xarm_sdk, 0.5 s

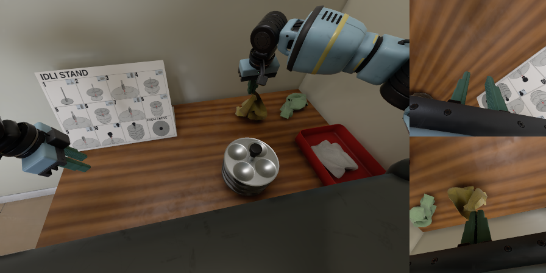R 602 -278 193, 19 -10 -98, 9 99 -8, 2. L 419 271 174, 12 -24 -96, 91 41 1, 29. Base. Camera 155 -14 563, 58 -12 -80, -20 -98 0
right.set_servo_cartesian([601.9, -278.5, 192.8, -175.2, 11.4, 175.8])
right.set_gripper_position(13)
left.set_servo_cartesian([418.9, 271.0, 174.2, 179.5, 15.2, 114.2])
left.set_gripper_position(226)
base.move(0.0, 0.0, 0.0)

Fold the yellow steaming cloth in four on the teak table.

right.set_servo_cartesian([589.7, -258.5, 289.7, -180.4, 9.2, 178.2])
right.set_gripper_position(0)
left.set_servo_cartesian([418.5, 271.0, 173.3, 179.5, 15.2, 114.2])
base.move(0.0, 0.1, 0.0)
